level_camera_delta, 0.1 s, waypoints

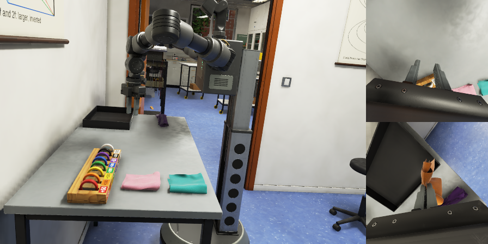R -290 282 1875, -9 99 -7, 49 10 86, 3. L -202 297 1284, 0 100 0, 80 0 -60, 33. Base. Camera 464, 2 25 97, 100 -9 0

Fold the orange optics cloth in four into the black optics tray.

R474496492503520502498 L500500500500500500500 B500500500
